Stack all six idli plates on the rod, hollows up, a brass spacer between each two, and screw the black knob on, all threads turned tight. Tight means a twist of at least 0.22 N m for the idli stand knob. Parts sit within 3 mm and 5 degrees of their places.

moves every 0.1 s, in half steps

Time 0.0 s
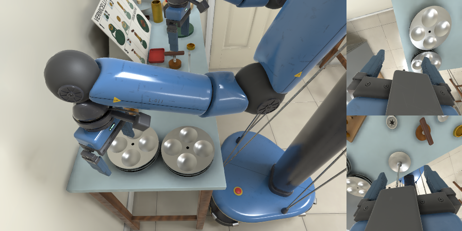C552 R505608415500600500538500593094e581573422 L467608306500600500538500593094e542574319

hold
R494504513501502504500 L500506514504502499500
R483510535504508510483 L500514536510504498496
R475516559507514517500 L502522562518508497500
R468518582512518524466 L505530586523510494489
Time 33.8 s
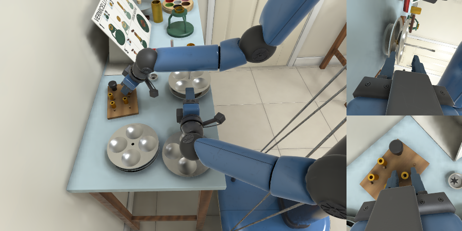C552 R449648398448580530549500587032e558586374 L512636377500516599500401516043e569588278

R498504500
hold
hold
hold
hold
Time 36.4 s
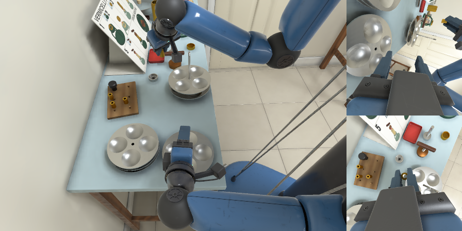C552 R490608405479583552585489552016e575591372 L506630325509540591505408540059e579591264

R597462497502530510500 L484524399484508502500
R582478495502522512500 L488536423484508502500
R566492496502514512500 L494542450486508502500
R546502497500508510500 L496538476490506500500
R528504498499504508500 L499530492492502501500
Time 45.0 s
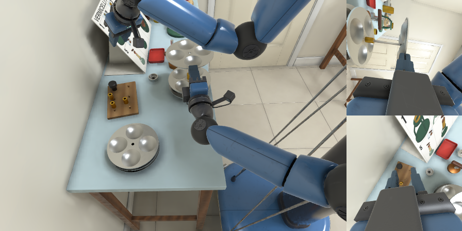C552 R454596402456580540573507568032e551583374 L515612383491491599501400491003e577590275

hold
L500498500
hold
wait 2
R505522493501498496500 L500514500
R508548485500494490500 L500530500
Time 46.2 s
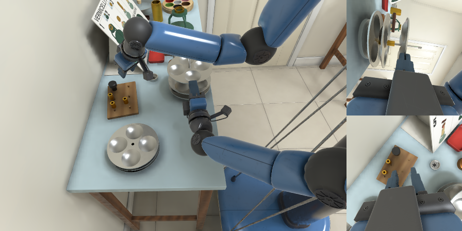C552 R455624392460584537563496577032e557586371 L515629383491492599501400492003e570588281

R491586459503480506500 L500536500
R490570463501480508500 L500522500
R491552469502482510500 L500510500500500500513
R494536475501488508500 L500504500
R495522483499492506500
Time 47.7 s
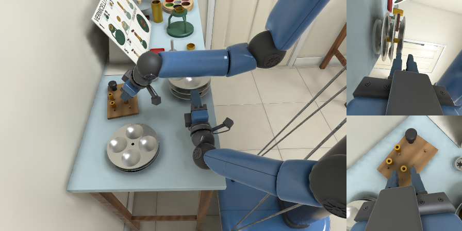C552 R453640383448580530550500587032e563588370 L516633375491492599501400492016e571589278

hold
hold
R488518504
R477536510
R476534512
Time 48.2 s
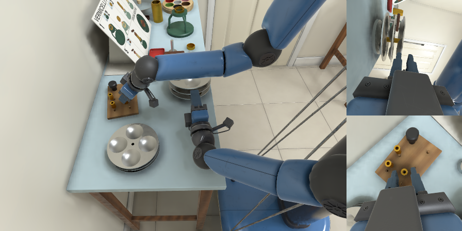C552 R450646385448580530550500587032e560587370 L516633375491492599501400492016e571589278

R483524511500500500467
R491512506
R498504500
hold
hold
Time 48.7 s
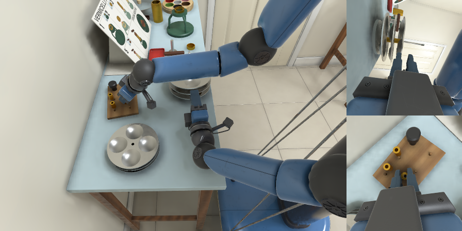C552 R448648386448580530550500587016e557586370 L516633375491492599501400492016e571589278

R500500500
hold
R498494500
R500486500
R500466500
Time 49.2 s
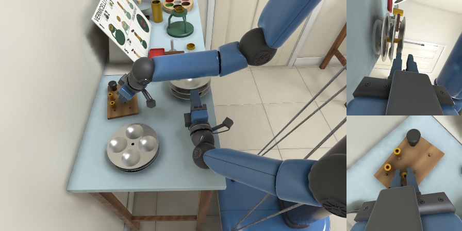C552 R448646386448580530550500587016e557586370 L516633375491492599501400492016e571589278

R502452500
R502466500
hold
hold
hold
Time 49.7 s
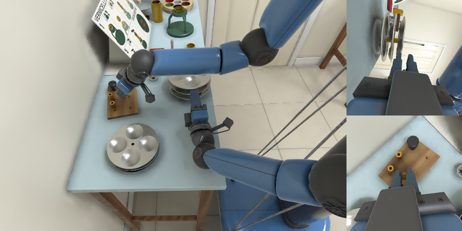C552 R448640386448580530550500587016e558586370 L516633375491492599501400492016e571589278

hold
R500498500
R511488504502502498500 L495490493498500498500
R528472514501510496500 L483474480491500497500
R548454523503518491500 L468460463485498496503
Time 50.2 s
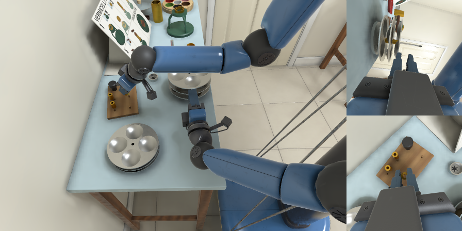C552 R452636388452581533554498584016e560587370 L513629372491497600500400497016e573590276

R565438530504524489500 L453452445479494495500
R576430533504528489500 L442458430475490496507
R580428534504530489500 L437474421473486494500
R584430531505532491500 L434492415472482492503
R586432529505532493500 L436508413474478492500
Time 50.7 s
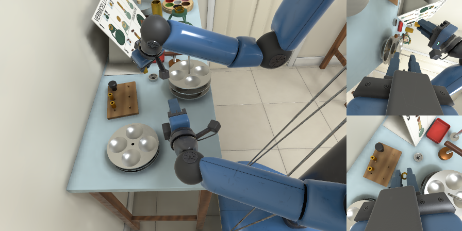C552 R474617397469583547574490566016e568589371 L496622351479522595492403521026e581592267

R589436526504532497500 L439522410474476492504
R595440524504532499500 L443532408474474492500
R598448521503532504500 L447538409477472494500
R602458516501530508500 L451544408479472495500
R595472513502526510500 L458544415483474495500
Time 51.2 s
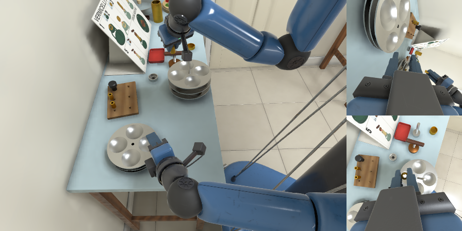C552 R500603403481581555590492543016e581592371 L482632325458543580478410537030e584592264

R578486510502520510500 L469540432487478496500
R557498505500514510500 L480532450489482498500
R539504502500508510500 L486520466492488499500
R523504503 L493512481496494499500
R508500501500500502500 L497506492
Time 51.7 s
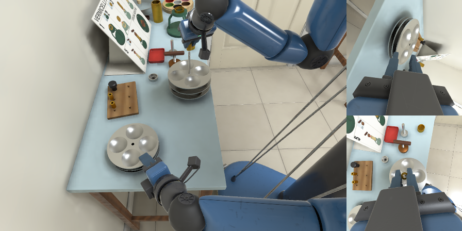C552 R512603404479580557594500534016e595592371 L478638314450550571471413541030e584592264

L498500498500498500500
hold
hold
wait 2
L502500502
R500500500
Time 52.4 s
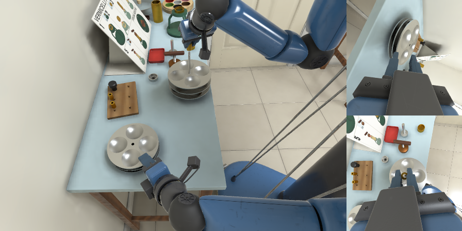C552 R512603404479580557594500535016e596592371 L478638314450550571471413540030e585592264

hold
hold
R500508502
R500514502
R502514502
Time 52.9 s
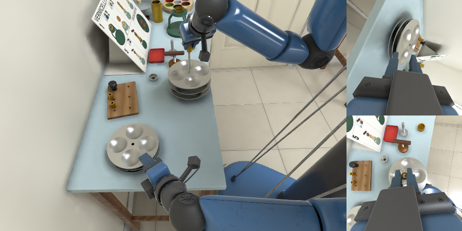C552 R512604404479580557594500535016e596592371 L478638314450550571471413540030e585592264

R500510500
R500508500
R500510500
hold
R500502500
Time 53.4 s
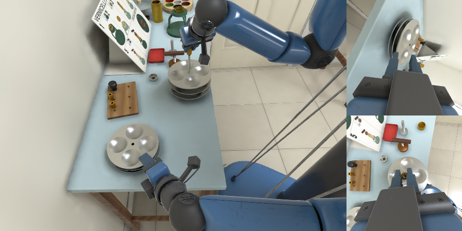C552 R512607404479580557594500535016e598592371 L478638314450550571471413540030e585592264

hold
hold
R502514500 L498516502
R502530500 L495530505
R500546500 L493526509
R500556500 L492516513
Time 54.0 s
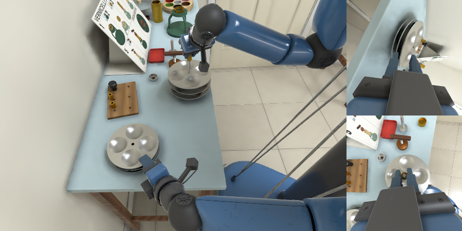C552 R512615404480580557594500534016e600591371 L477643316450549571471413540030e582592264

R500560500 L492506513
R500558500 L491500509
R500548500 L493500509
R502536498 L495500509502500502500
R502522498 L499494506511500508500
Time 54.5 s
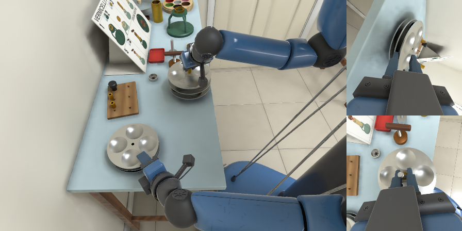C552 R512629404479580557594500535016e604591371 L474644319449547572472412539030e580591265

R500510500500500500517 L499490504523500517500
R500504500 L498490502529500520500
L496490503529500520500
L493492507529500520500
L493494509527500520470
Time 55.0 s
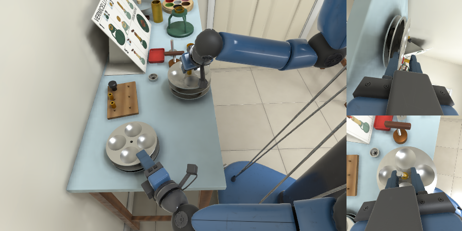C552 R512630404479580557594500535033e604591371 L474642320443517581490401514030e576591265

R501494496 L491496509518500513500
R504484489 L491498509509500507500
R510462474 L493498509500500502500
R514446463 L497498509495500497500
R510462474 L497498507495500495500
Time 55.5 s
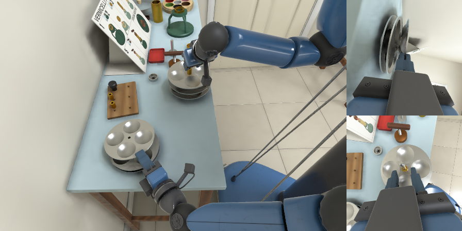C552 R514621398479580557594500535033e604591372 L472641322443512581493401509003e571590266

L498498502495500497500
R500500500 L498498502
L498498502
L498488502
L500478502
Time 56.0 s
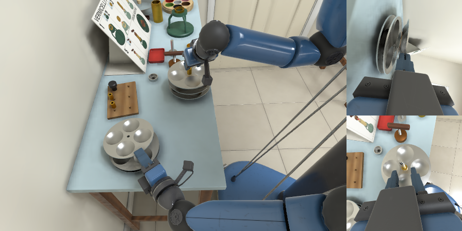C552 R514621398479580557594500535033e604591372 L471639323443514581492401511003e572590266

L502484500
hold
hold
hold
hold
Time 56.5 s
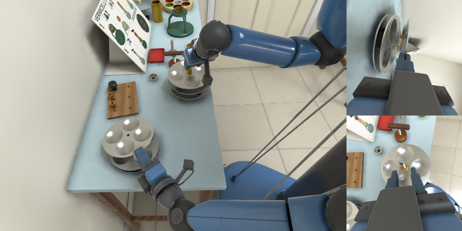C552 R514621398479580557594500535033e604591372 L471638323443514581492401511003e574590266

hold
R499480484498494500500
R493458469496488499500
R466444465494482499500
R438440469494478499500 L500496502
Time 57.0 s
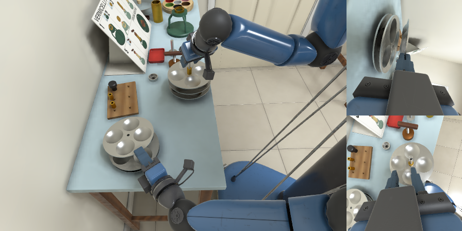C552 R510611392474582551590501545033e601591373 L471638323443514581492401511003e573590266

R416448481494478501500 L506480513502504502500
R402460495496478501500 L517462528504508501500
R400468508496480501500 L534452551506514501500
R401472514496480503500 L547448569508520501500
R399474516498480502500 L553444579512522502500
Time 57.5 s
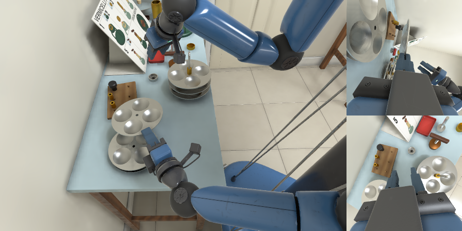C552 R482601391464583542579503562033e576591370 L479627336453509588494400507003e578591266

R400476518501480504500 L555444578514522502500
R400474522501478506500 L550442575514522502500
R405474525501476506500 L546436572516520501500
R425474522501476506500 L546432572514520502500
R452476518503480506500 L546434572512520502500
